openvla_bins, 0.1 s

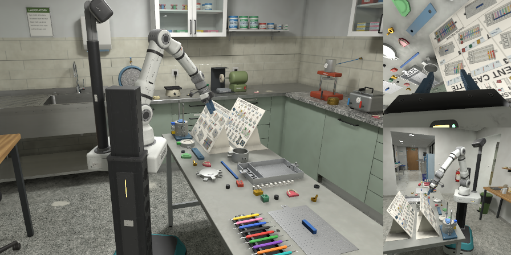R 130 -106 1828, 42 89 17, 26 -29 92, 66. Base. Camera 713, 0 -95 -30

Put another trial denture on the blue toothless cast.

139 138 113 127 136 132 152 128 128 128
